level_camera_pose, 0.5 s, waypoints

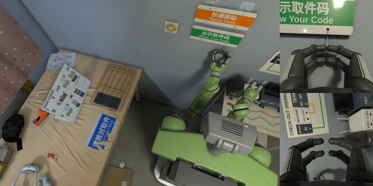R 645 989 492, 64 30 71, -20 95 -22, 10, tips 18 -13 131, 18 13 130, -18 13 130, -18 -13 130. L 475 933 732, 30 -37 88, 95 -1 -32, 0, tips 18 8 130, 18 -7 131, -18 -7 130, -18 7 131. Base. Camera 1416, -6 90 43, 100 7 0
R661747373564530571480595478010t500500500i500500500m500500500r500500500 L619733433530463588595499468000t500500500i500500500m500500500r500500500 B500500500

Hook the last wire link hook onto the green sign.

R661747373564530571480596478010 L619733433530463588595499468012t500506500i500493500m500494500r500506500
